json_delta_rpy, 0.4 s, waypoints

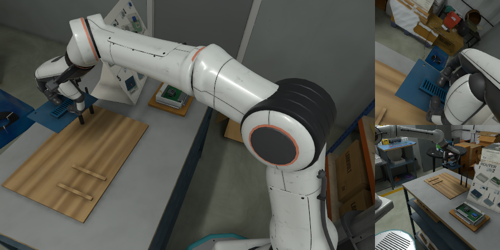R 609 -438 185, 0 -1 -100, 85 -53 1, 13, tips 24 42 155, 26 88 157, 9 64 89, -15 60 80, -31 59 72. Camera 360 102 726, -14 -66 -74, -99 8 11

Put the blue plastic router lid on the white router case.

{"arm": {"position": {"x": -130.4, "y": -100.4, "z": 16.1}, "rotation": {"roll": 0.3, "pitch": -0.1, "yaw": 3.3}, "grip": 0.00, "thumb": {"thumb_x": 0.8, "thumb_y": 8.5, "thumb_z": -3.3}, "index": {"index_x": 1.0, "index_y": -8.2, "index_z": -3.7}, "middle": {"middle_x": 0.0, "middle_y": -0.6, "middle_z": 0.3}, "ring": {"ring_x": -0.3, "ring_y": 0.4, "ring_z": -0.4}, "little": {"little_x": 0.6, "little_y": -0.2, "little_z": 0.5}}}
